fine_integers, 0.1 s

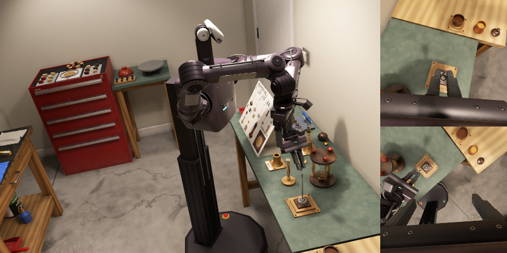R 475 -229 452, 0 0 -100, 0 -100 0, 110. L 503 -107 222, 41 -38 -83, -68 -73 0, 11. Base. Camera 831 -1342 1222, -49 71 -51, 86 48 -16
47517,-22918,45190,-31414,5,27,11000,50256,-10749,22163,26243,-10298,7990,1136,0,0,0

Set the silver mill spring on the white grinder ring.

47482,-22939,45205,-31419,5,7,11000,51230,-11762,21408,26223,-10290,8029,0,-14,-16,2
